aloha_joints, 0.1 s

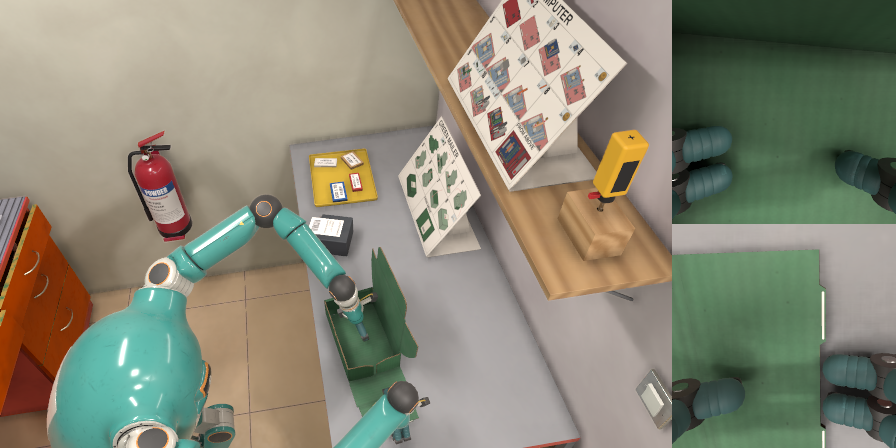R joints 103 45 -59 61 -90 89 -61, 643 -129 5, -4 21 -98, 15 -97 -21, 40, tips 0 -29 130, 12 28 131, -12 28 131. L joints 135 56 -116 92 -82 60 -18, 603 166 10, 21 8 -98, 20 -98 -3, 56, tips 0 37 134, 12 -36 136, -12 -36 135. Torso joints 359. Base. Camera 489 -701 1404, 5 68 -73, 99 -13 -5
[2.348, 0.969, -2.020, 1.610, -1.431, 1.039, -0.306, 0.44, 0.000, 0.037, 0.134, 0.012, -0.036, 0.136, -0.012, -0.036, 0.135, 1.791, 0.781, -1.035, 1.065, -1.579, 1.550, -1.069, 0.32, 0.000, -0.029, 0.130, 0.012, 0.028, 0.131, -0.012, 0.028, 0.131, 0.359, 0.000, 0.000, 0.000]

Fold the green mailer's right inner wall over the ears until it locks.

[2.326, 0.979, -2.025, 1.617, -1.445, 1.002, -0.303, 0.47, 0.000, 0.038, 0.135, 0.012, -0.038, 0.137, -0.012, -0.039, 0.140, 1.798, 0.760, -1.038, 1.054, -1.582, 1.548, -1.059, 0.32, 0.000, -0.029, 0.130, 0.012, 0.029, 0.131, -0.012, 0.028, 0.130, 0.359, 0.000, 0.000, 0.000]
